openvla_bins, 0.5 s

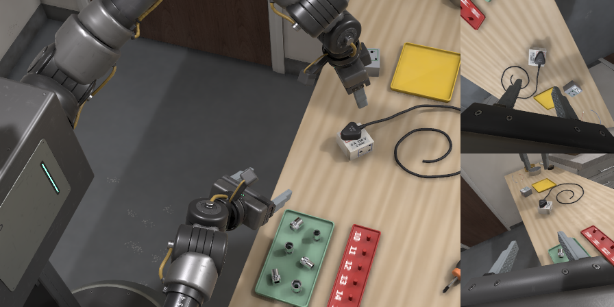R 71 61 1396, 55 -30 78, 80 45 -39, 80. L 252 -130 1444, 32 46 83, -30 -78 55, 61. Camera 1345, -9 -55 -83

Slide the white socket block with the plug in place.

128 128 128 128 128 128 186 132 139 142 131 165 177 189
